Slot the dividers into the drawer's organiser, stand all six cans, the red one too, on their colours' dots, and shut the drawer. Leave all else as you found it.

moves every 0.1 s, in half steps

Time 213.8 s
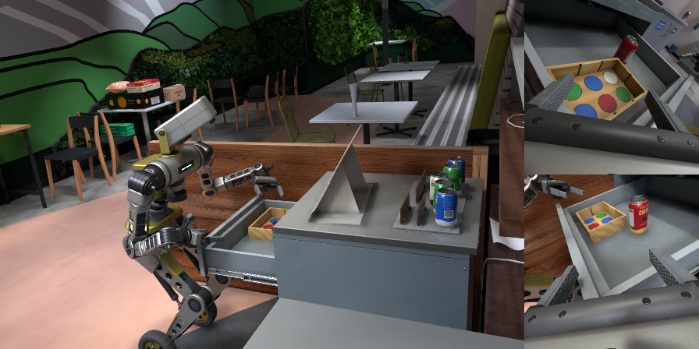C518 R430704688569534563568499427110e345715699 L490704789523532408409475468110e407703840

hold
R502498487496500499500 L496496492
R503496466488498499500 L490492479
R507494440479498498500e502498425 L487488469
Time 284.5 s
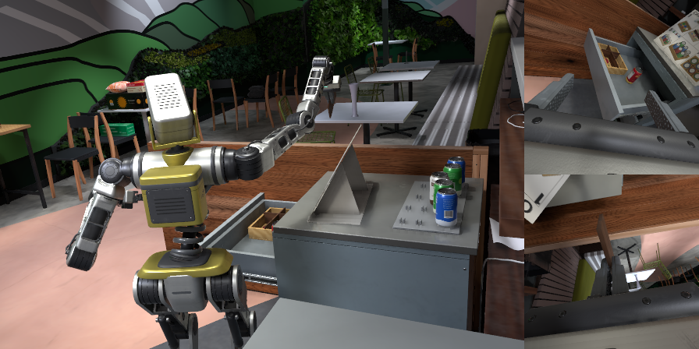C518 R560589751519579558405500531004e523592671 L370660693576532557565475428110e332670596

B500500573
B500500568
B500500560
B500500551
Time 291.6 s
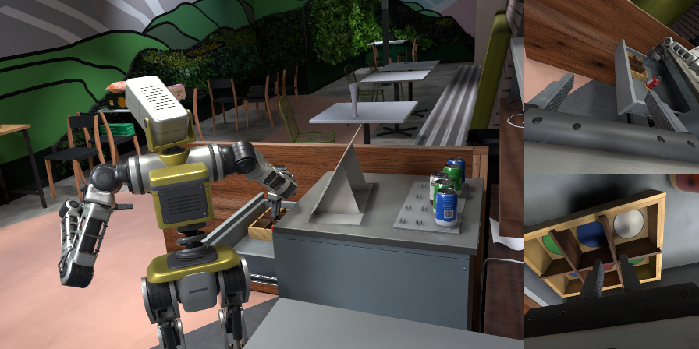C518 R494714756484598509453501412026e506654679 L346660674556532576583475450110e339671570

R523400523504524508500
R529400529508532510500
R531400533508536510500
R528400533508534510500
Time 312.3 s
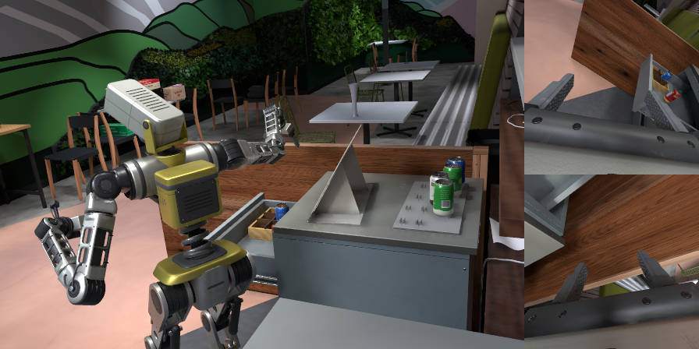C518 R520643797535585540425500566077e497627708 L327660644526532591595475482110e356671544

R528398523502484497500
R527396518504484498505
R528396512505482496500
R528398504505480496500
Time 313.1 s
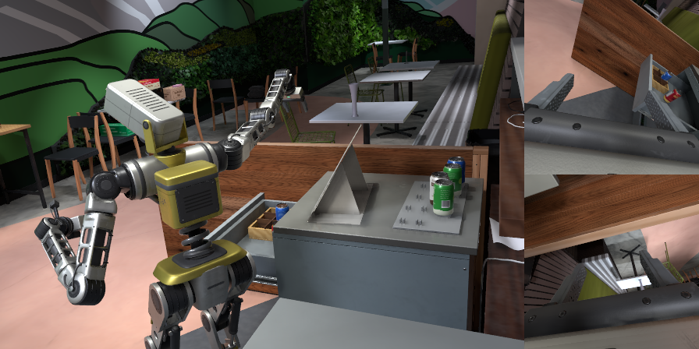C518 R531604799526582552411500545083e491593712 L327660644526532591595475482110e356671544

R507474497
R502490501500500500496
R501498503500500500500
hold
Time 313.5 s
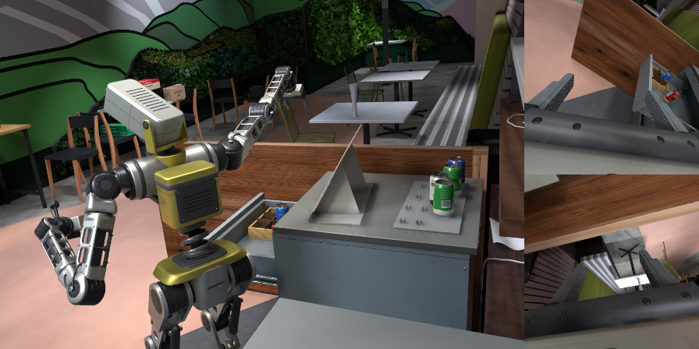C518 R532601799526581552410500544081e490587711 L327660644526532591595475482110e356671544

hold
hold
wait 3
R501500498
hold
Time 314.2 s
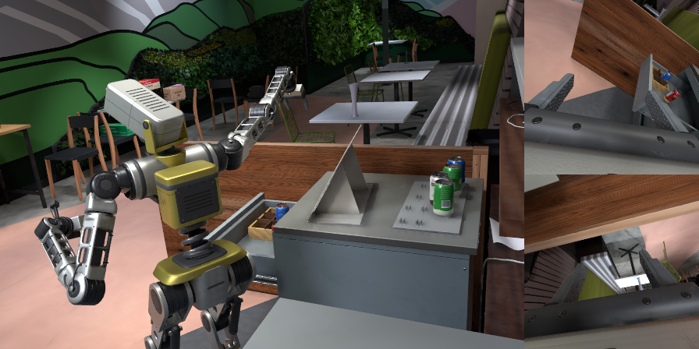C518 R532602799526581552411500545081e490588711 L327660644526532591595475482110e356671544

hold
hold
B499500502
B494500511
B486500526
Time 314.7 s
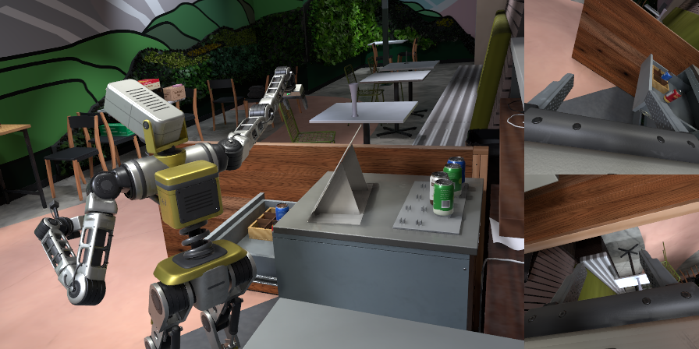C518 R530602800526581552410500544081e490589711 L327660642525533591595475483110e357671542

R498498499 B478499540
L499500497 B471499552
R499500502 L499500497 B466498562
B463498569
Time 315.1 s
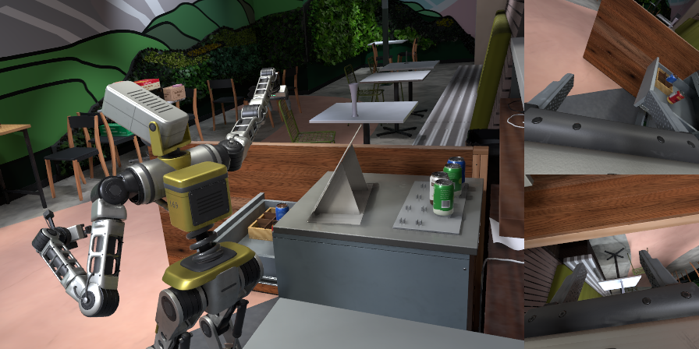C518 R507602805518581556405500530081e480588711 L329660619511532594597475497110e374671525

R497498501500498500500 B461497574
B460497575
B460497573
B463498568
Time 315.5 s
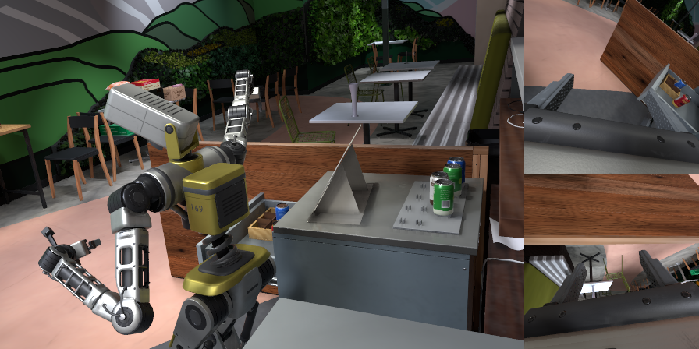C518 R472602806505581558400500508081e466587709 L339660585491532594595475518110e404671503

B467498561
B473498551
R502502501 B479499539
B487500526
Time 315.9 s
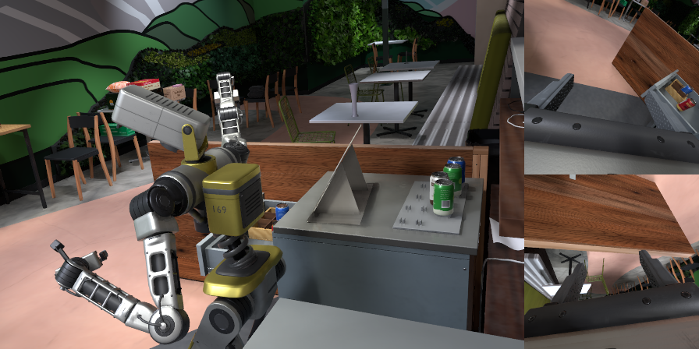C518 R448601802496581558400500492081e457588705 L351660563476532591591475533110e427671493

R502500501 L499500502 B494500512
R502500501 L498500503 B499500499
B501500488
B500500479
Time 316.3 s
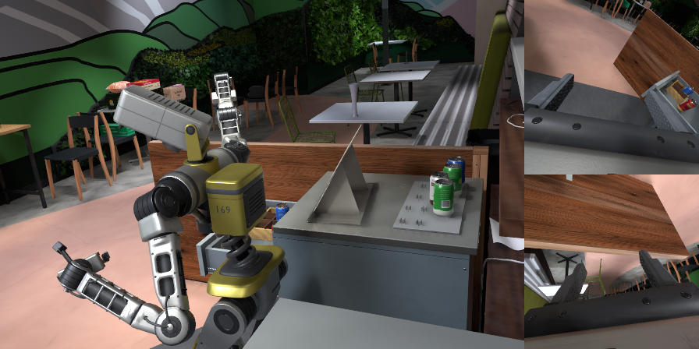C518 R448602801495581558400500491081e458588704 L352660562475532591591475534110e429671492

B500500471
R506500499500502500500 L502500501 B500500463
B500500455
B499500448
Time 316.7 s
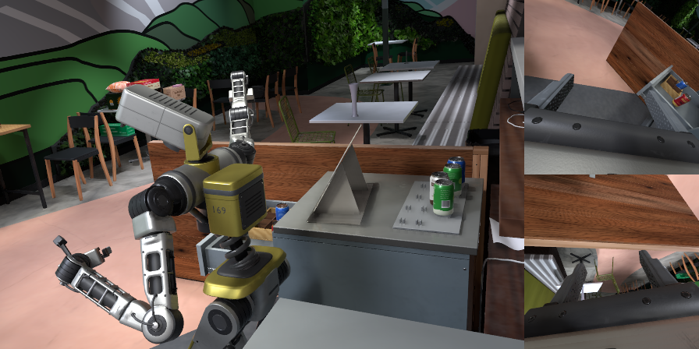C518 R472602801502581558400501503081e471588704 L351660573485533593594475524110e420671495

R503500499 B499500441
R503500499 B500500435
B500500430
R502500501 L499500502 B500500426
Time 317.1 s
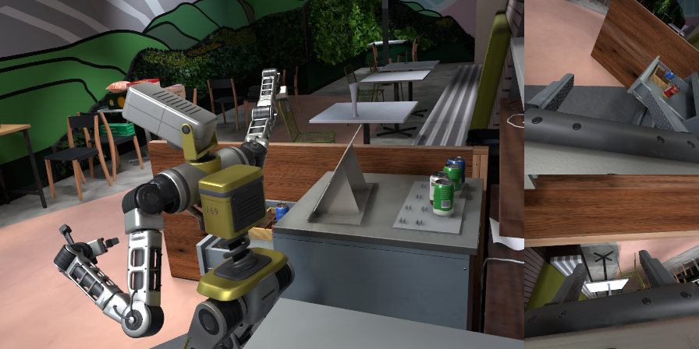C518 R514602793513581557402500521081e495589698 L353660593503533595597475506110e405671503

B500500422
B500500419
L500500500 B500500417
B500500416
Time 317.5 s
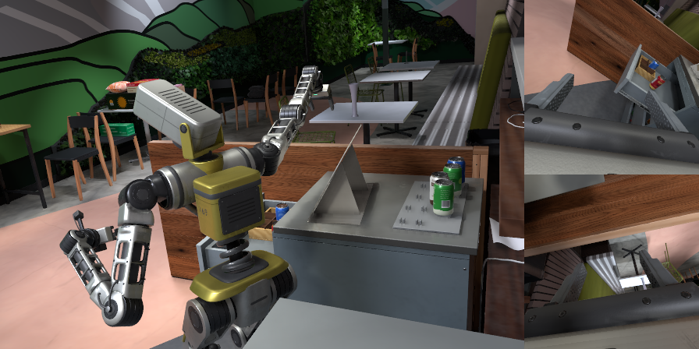C518 R564602772526581552410500544081e523588684 L359660617525532591595475482110e389671517

B500500416
B500500417
B500500420
B500500423
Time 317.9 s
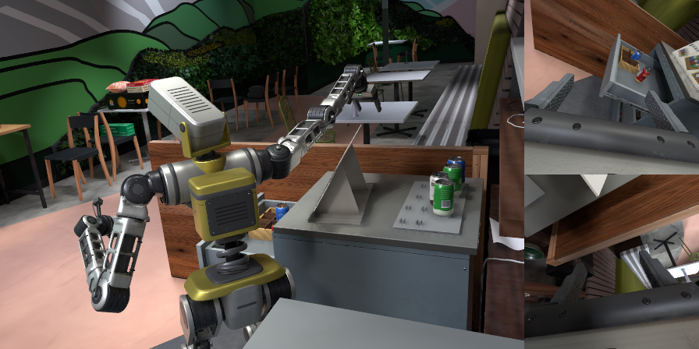C518 R609602739538581544424500565081e547588664 L372660639547532582588475460110e376671535

B500500426
B500500430
B500500436
B500500442
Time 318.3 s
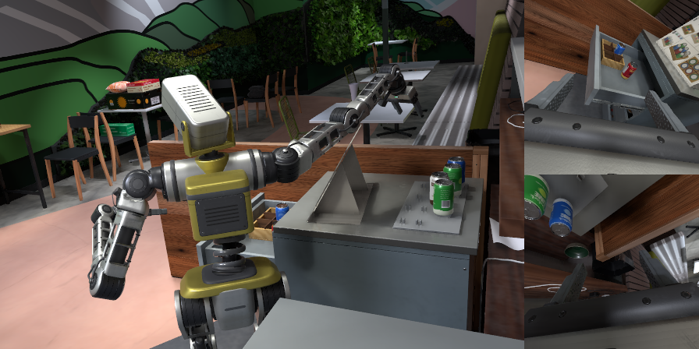C518 R639602704546581536439500579081e563588643 L386660654563532571578475442110e368671552

R499500502 B500500449
R499500502 B500500456
L498500499 B500500464
R499500502 B500500473
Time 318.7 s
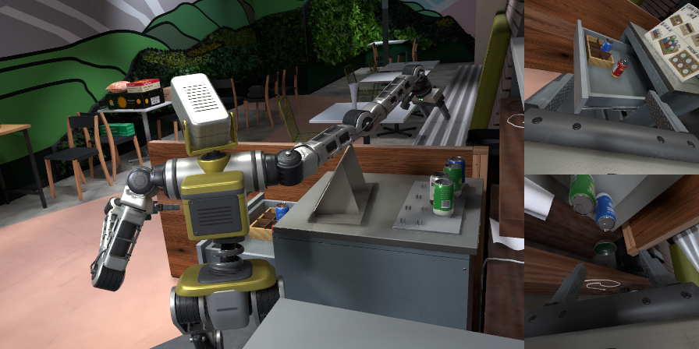C518 R654602678551581529450500587081e571588628 L397660663572532561569475432110e366671563

R498500503 B500500482
B500500490
R498500503 L498500499
hold
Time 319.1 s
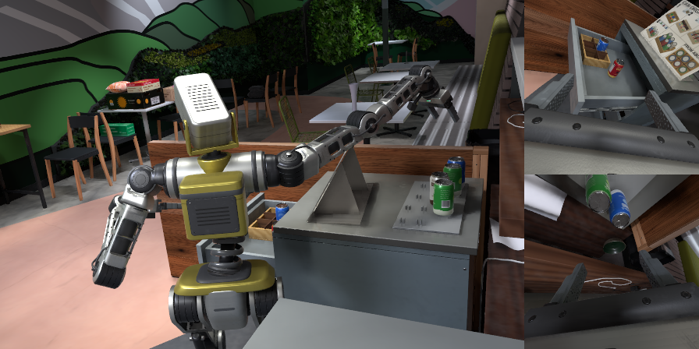C518 R657602671552581527453500588081e572588624 L400660665574532559567475430110e365671566

hold
hold
hold
R490500501501494498500
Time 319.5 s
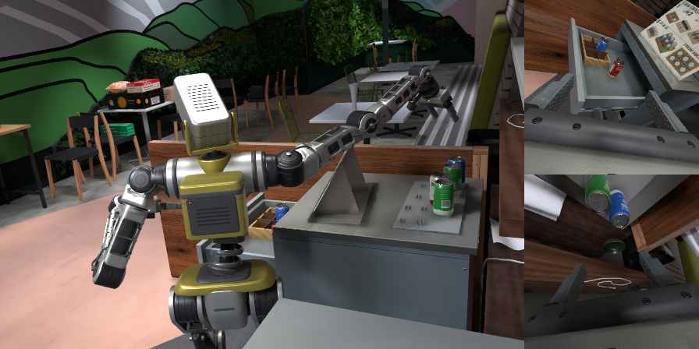C518 R657602671552581527453500588081e572588624 L400660664574532559567475430110e365671566

R478500500502488497500
R471510500504488493500
R465520506507488493500
R469538511506496492500e523580455 Le500500500
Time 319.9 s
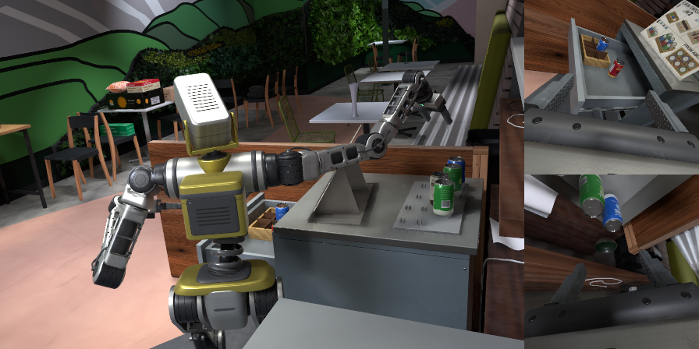C518 R651604672553577535446500584081e577606620 L400660664574532559567475430110e365671566

R480562516504510493500
R491582518503522495500
R504594508503526495500
R514600493503524495500
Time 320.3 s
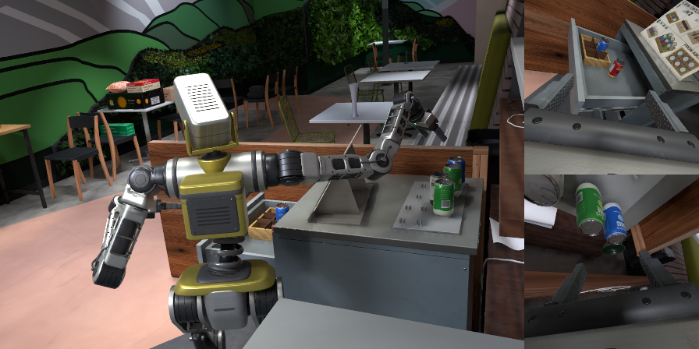C518 R650622675562574527460500591081e580620612 L400660665574532559567475430110e365671566

R520598477503520495500
R523590469502518494500
R520570470501514496500
R514548478501508498500
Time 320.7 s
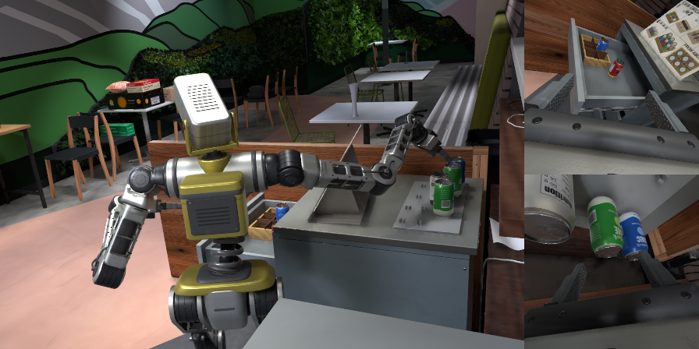C518 R654639669567571521471500596081e580629604 L400660664574532559567475430110e365671566

R508524488501504498500
hold
hold
hold
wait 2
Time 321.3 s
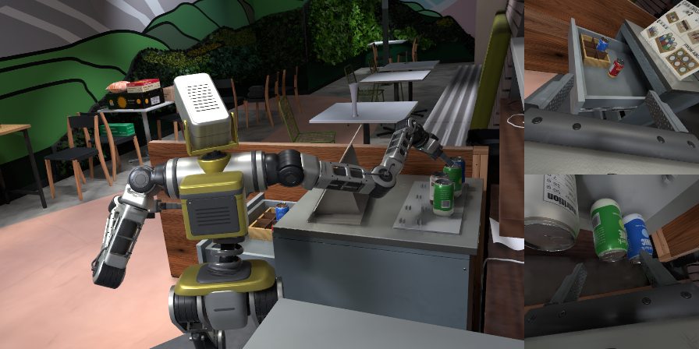C518 R655641668568571520472500596081e580631602 L400660664574532559567475430110e365671566

R499500502
hold
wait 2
R508510503
R520522506
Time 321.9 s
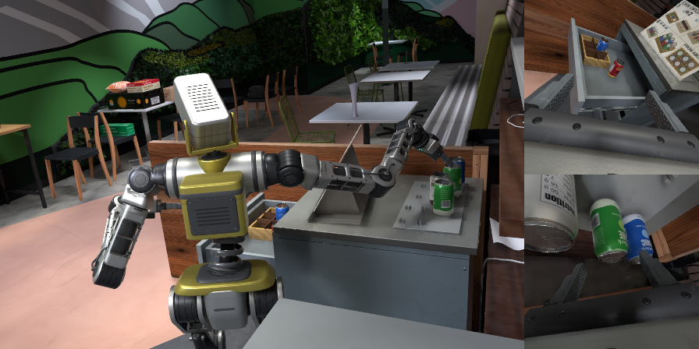C518 R656643668568571520472500596081e579631603 L400660664574532559567475430110e365671566

R534534511
R540542512498500499500
R543544512
R538540511
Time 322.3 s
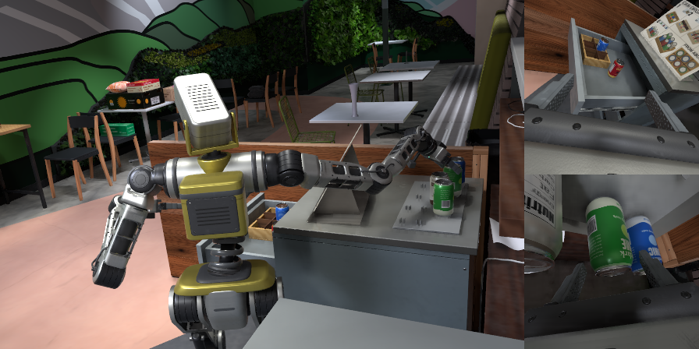C518 R664651671568571520472500596081e578630609 L400660664574532559567475430110e365671566

R531530508
R522520507
R511512505
hold
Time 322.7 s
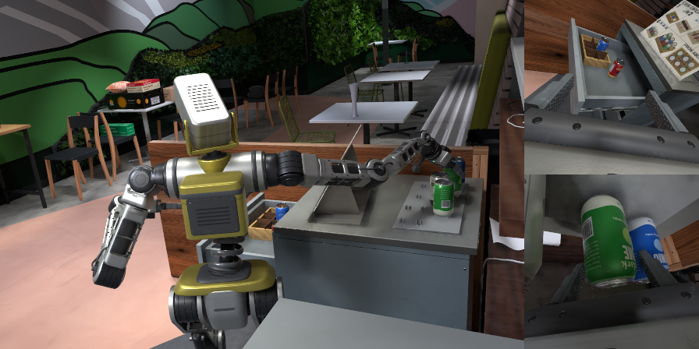C518 R668655672568571520472500596081e577628614 L400660664574532559567475430110e365671566

hold
R500498500500500500460
R501498498500500500460
R501500498500500500460
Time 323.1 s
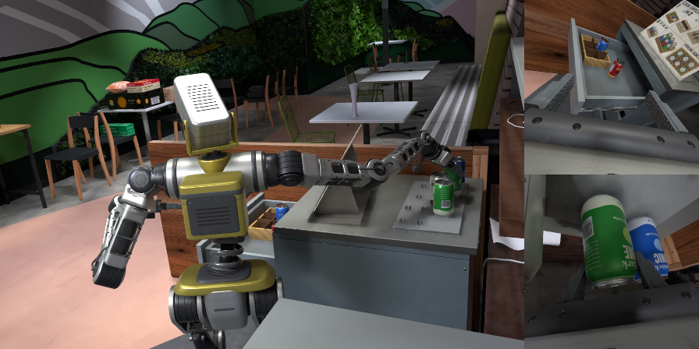C518 R668655672568571520472500596065e577628614 L400660664574532559567475430110e365671566

R500500500500500500490
R500498500500500500490
R500482500500500500490
R501460498
R502430494
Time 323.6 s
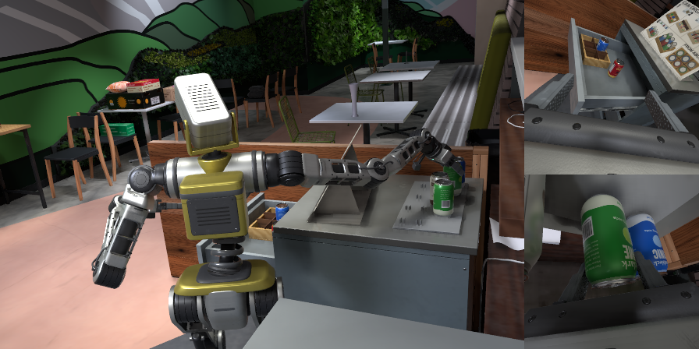C518 R668652672568571520472500596065e577627615 L400660665574533559567475430110e365671566

R502408489500498500500
R506398484500496500500
R506396480
R506396480501496498500
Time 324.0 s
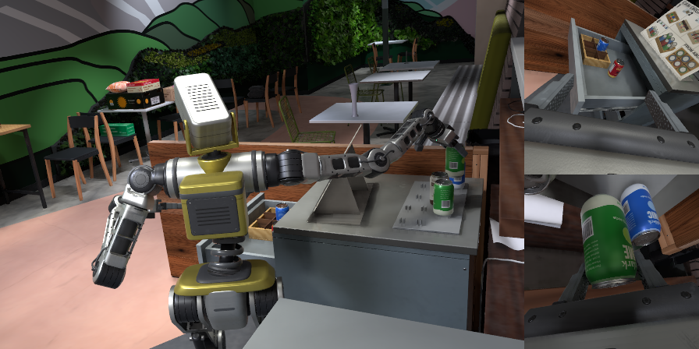C518 R669632669567571521470500595065e578618616 L400660665574533559567475430110e365671566

R502396482501496498500
R492398487500496500500
R481396497500496500500
R468398505501494498500
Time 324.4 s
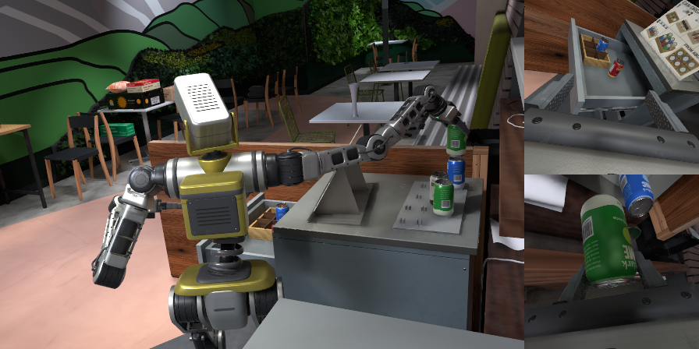C518 R668610666566571523467501594065e578606620 L400660664574533559567475430110e365671566

R457402510
R449410519501496498500
R445412525500496500500
R446418527500496500500
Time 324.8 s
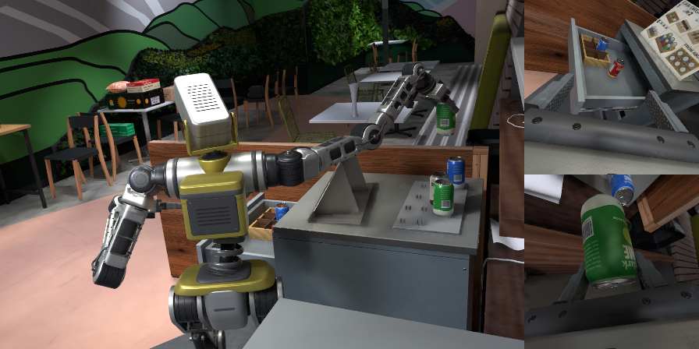C518 R658591670566571525464501593065e574597625 L400660665574533559567475430110e365671566

R451424523501496498500
R464442517
R479458513500498500500
R490478508
